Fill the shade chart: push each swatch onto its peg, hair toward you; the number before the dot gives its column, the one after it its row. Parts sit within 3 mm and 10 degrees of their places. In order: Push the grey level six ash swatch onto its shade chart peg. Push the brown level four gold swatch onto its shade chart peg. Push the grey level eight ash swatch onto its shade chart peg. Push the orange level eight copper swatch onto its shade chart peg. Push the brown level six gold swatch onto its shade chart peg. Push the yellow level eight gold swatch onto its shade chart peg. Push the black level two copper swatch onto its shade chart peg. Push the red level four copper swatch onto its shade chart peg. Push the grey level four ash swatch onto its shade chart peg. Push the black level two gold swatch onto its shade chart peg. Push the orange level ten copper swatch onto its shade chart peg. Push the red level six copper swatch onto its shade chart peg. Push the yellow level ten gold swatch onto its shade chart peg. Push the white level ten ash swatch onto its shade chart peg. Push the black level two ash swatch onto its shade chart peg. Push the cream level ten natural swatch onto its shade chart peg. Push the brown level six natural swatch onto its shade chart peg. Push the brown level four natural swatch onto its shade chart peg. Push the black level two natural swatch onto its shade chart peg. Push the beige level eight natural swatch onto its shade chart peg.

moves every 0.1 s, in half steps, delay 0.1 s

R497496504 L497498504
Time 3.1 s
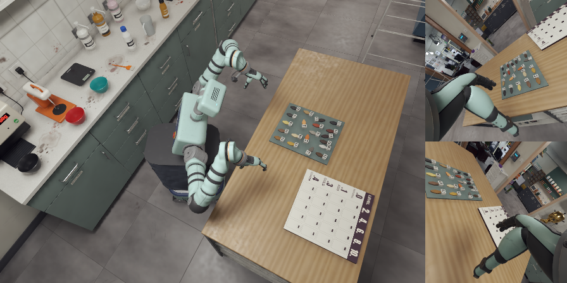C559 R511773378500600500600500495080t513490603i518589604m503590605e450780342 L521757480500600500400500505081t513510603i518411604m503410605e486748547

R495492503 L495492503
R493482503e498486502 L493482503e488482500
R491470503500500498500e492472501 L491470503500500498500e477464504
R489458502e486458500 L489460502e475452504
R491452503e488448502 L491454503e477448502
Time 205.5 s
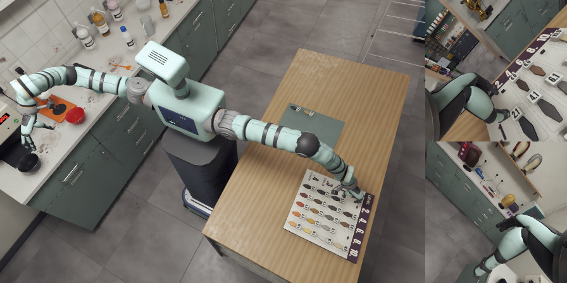C559 R312697383500600500453500412080t513490603i518589604m503590605e315696463 L621816360494600500412495548024t513486604i513435605m505463562e558715375

L467496626502502500500
L465498626502502500500
L465498626500504500500
L467498626
L467498624502502500500
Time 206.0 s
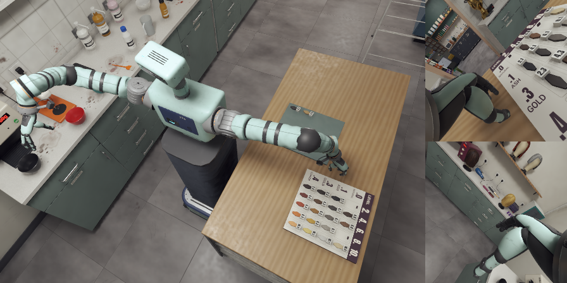C559 R312697383500600500453500412080t513490603i518589604m503590605e315696463 L612816394495600501414495550024t513486604i513435605m505463562e560716378

L467498622502502500500
L467498624
L467496624500502500500
L465498622500504500500
L465498622e518556560
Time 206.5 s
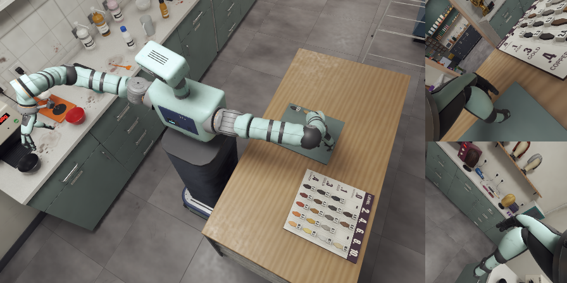C559 R312697383500600500453500412080t513490603i518589604m503590605e315696463 L604816428495600501415495552024t513486604i513435605m505463562e565728389

L467498622502502500500e513558569
L468498620502504500500
L466496620
L465498622500502498500
L465498622500502498500
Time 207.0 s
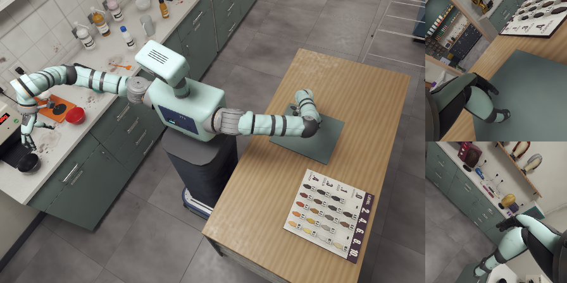C559 R313697383500600500453500412080t513490603i518589604m503590605e315696464 L595816462495600502416495555024t513486604i513435605m505463562e567741412

L466500620
L466504618502502500500
L470512605
L476518583502502498500
L485520550e469526552
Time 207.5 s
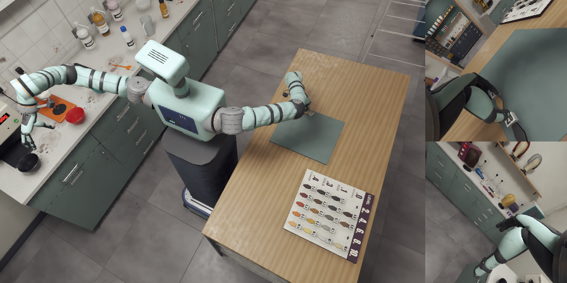C559 R312697384500600500453500412080t513490603i518589604m503590605e315695464 L587819492495600502418494556024t513486604i513435605m505463562e559749441

L493516519
L498510502
hold
hold
hold
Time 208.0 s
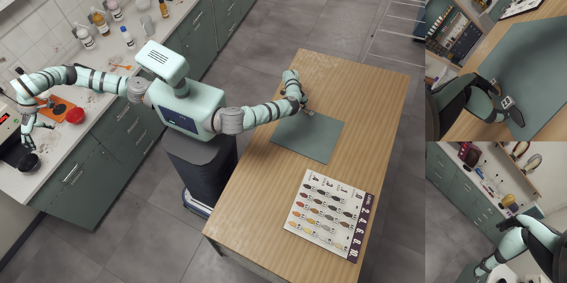C559 R312697383500600500453500412080t513490603i518589604m503590605e315696463 L587822495496600503418495556024t513486604i513435605m505463562e557752444

hold
hold
hold
L501498494
hold
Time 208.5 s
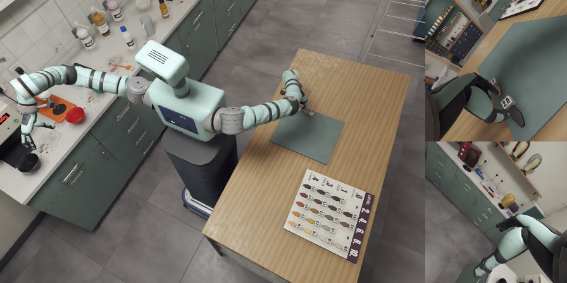C559 R312697384500600500453500412080t513490603i518589604m503590605e315696463 L587822495496600503418495556024t513486604i513435605m505463562e557752443

hold
hold
hold
L498508498t500495501i500505500
L498518498
L498520498t500495500i500505500
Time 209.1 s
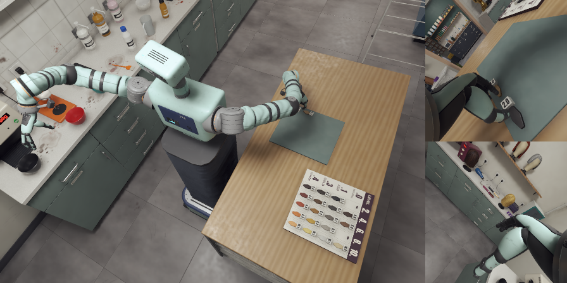C559 R312697384500600500453500412080t513490603i518589604m503590605e315696463 L587824495496600503418495556021t513484605i513438605m505463562e556753444

L500518498t500495500i500505500
L500510498t500495500i500505500
Lt500495500i500506500
Lt500495500i500506500
Lt500495500i500506500
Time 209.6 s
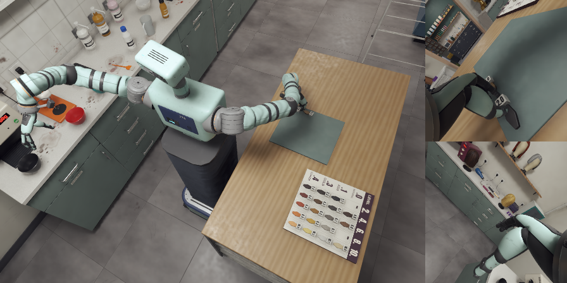C559 R312697384500600500453500412080t513490603i518589604m503590605e315696463 L587827495496600503418495556010t513477605i513445606m505463562e555755445

Lt500495500i500501500
hold
L500500498t500495498i501507498
Lt501491497i502513496m500500498
L500498498t501487496i502515495m500500497
L500492498t501487496
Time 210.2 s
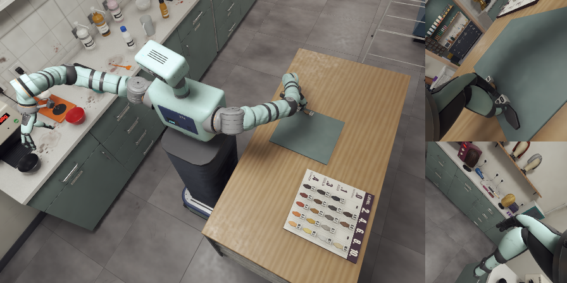C559 R312697384500600500453500412080t513490603i518589604m503590605e315696463 L587827495495600503418494556006t513474605i513448605m505463561e555755445

L500482498m500500497
L501470494
L509460485m500500497
L527458460
L546462431e536478433
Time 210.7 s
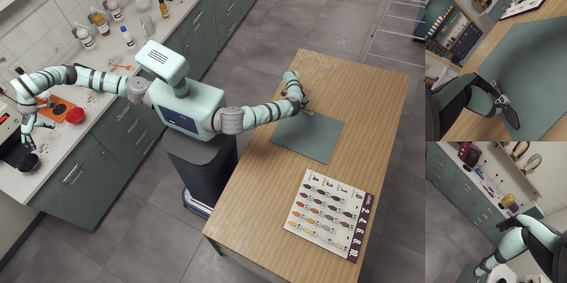C559 R312697384500600500453500412080t513490603i518589604m503590605e315696463 L589820491496600503417495556006t513474605i513449605m505463557e560750439

L560474409m500500498e534480417
L568486398498498500500e528478416
L569492394e521478414
L567496392500498502500m500500498
L563496393500498502500
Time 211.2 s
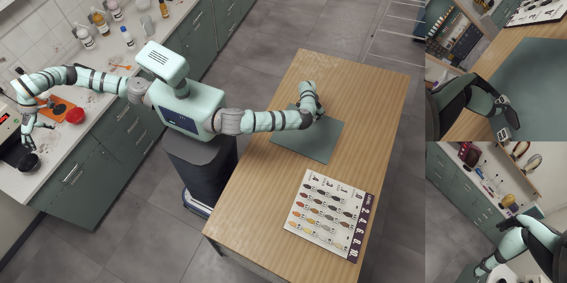C559 R313697383500600500453500412080t513490603i518589604m503590605e315696463 L607816463495600503417494555006t513474605i513449605m505463555e567744416

L561498393498498500500
L559498390
L557496388500498500500
L553496387500496500500
L551496387
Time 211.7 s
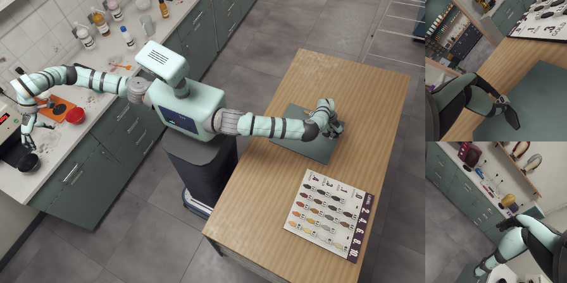C559 R313697383500600500453500412080t513490603i518589604m503590605e315696463 L623816433495600502415494553006t513474605i513449605m505463553e567736398

L548496384
L544496384500498500500
L540496383498496500500
L536496382
L530496379500498500500e490492464
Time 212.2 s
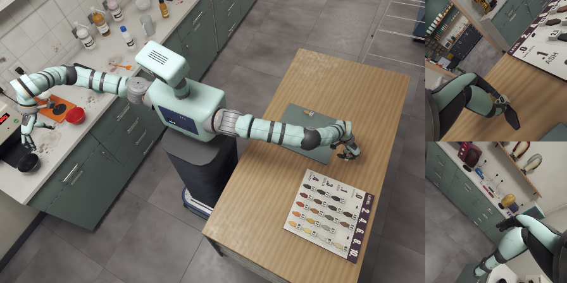C559 R313697383500600500453500412080t513490603i518589604m503590605e315696463 L634816400494600501414494551006t513474605i513449605m505463553e564731387

L523496378500496500500e489496460
L514496379
L506496377498496500500
L497496376
L488498380498496500500
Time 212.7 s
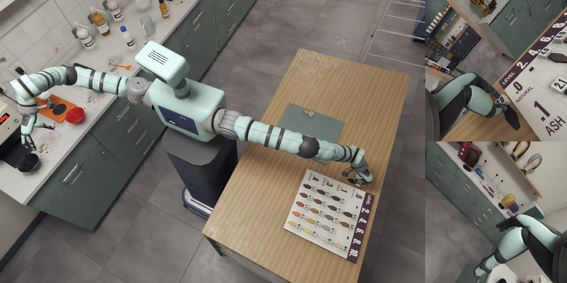C559 R313697383500600500453500412080t513490603i518589604m503590605e315696463 L637817366494600501413494548006t513474605i513449605m505463553e561730377

L481506395
L478514415498498500500
L485516447
L491514478
L495508495
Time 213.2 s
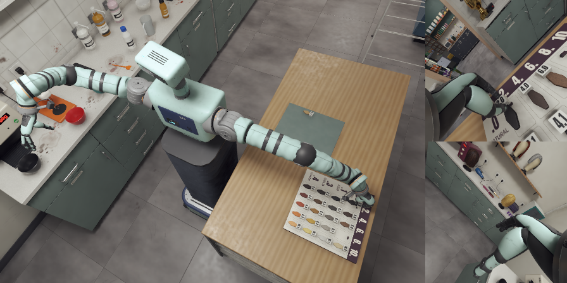C559 R312697383500600500453500412080t513490603i518589604m503590605e315696463 L633821347494600500412495547006t513474605i513449605m505463553e558733372

hold
hold
L499496504
L499498504
L500504502
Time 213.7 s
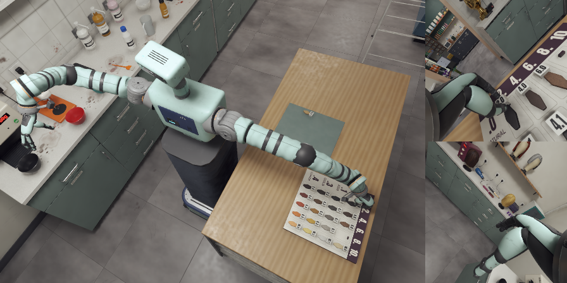C559 R312697383500600500453500412080t513490603i518589604m503590605e315696463 L633821347494600500412495547006t513474605i513449605m505463553e558734372

L500510502
L500512502
L500512502
L500514502
L500510502
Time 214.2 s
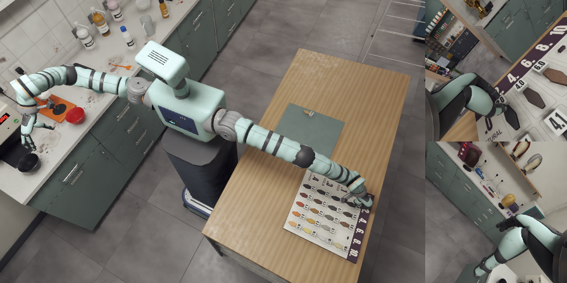C559 R313697383500600500453500412080t513490603i518589604m503590605e315696463 L633825347494600500412495547006t513474605i513449605m505463553e558739373

L498504502
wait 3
Lt501493498i501507498
L500498502t500499500i500500501
L500496502t500501500i500499500
L500494502t500502500i500499500
L500488500t500502500i500498499
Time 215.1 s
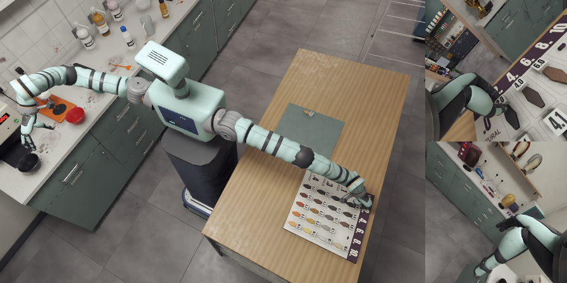C559 R312697383500600500453500412080t513490603i518589604m503590605e315696463 L633826347494600500412495547008t513475605i513447606m505463553e558739373

L498480502t500503500i500497500
L497470506t500508500i500492500m500500502
L495462515t500509500i500490500m500501506
L488462547m500501506
L480466582502502500500m500500505
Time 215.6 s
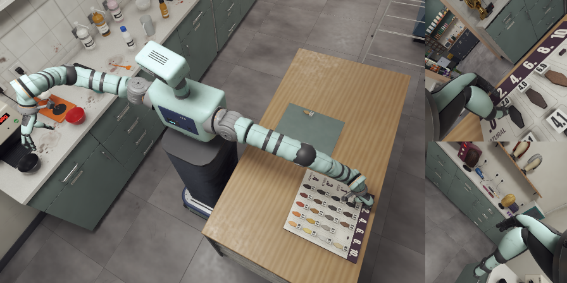C559 R313697383500600500453500412080t513490603i518589604m503590605e315696463 L633820349494600500412495547020t513484605i513438606m505464557e559729373

L474478605502504500500m500500504
L472488617500504500500
L472494621500504500500
L472496621502504500500
L472498619502504500500e508514513
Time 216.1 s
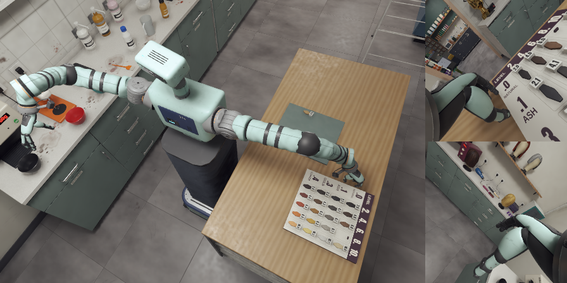C559 R312697383500600500453500412080t513490603i518589604m503590605e315696463 L626816379495600501413495550024t513486605i513435606m505464562e560721378

L472498619502504500500e510524516
L472498617502506500500
L472496619
L472498619500504500500
L472498619500504500500
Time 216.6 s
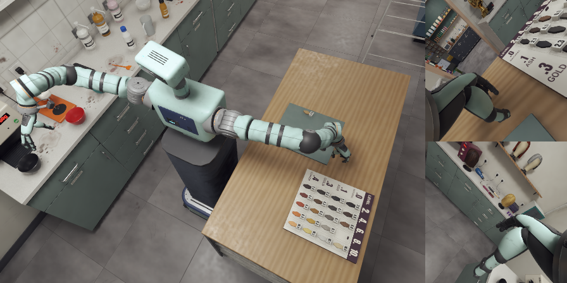C559 R312697383500600500453500412080t513490603i518589604m503590605e315696463 L619816411495600502415495553024t513486605i513435606m505464562e564729385

L472498619500504500500
L472498617500504500500
L472498617502504500500
L472496617502504500500
L472498617500504500500e498544587
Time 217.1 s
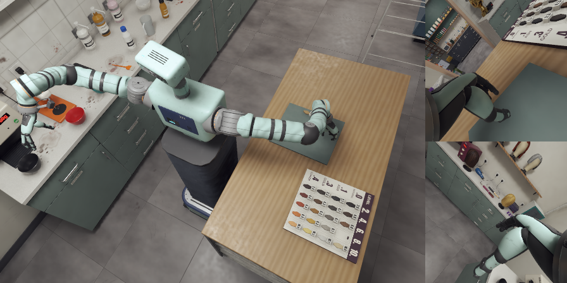C559 R313697383500600500453500412080t513490603i518589604m503590605e315696463 L613816444495600503418494557024t513486605i513435606m505464562e567741404

L472498617500504498500e491544592
L470502617
L471506613502504500500
L476512597
L481518576500502498500
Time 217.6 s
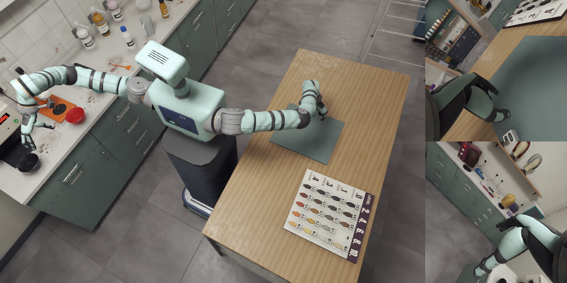C559 R312697383500600500453500412080t513490603i518589604m503590605e315696463 L606818476495600503420494560024t513486605i513435606m505464562e562750432

L488518545
L495514517
L498506502
hold
L500498498
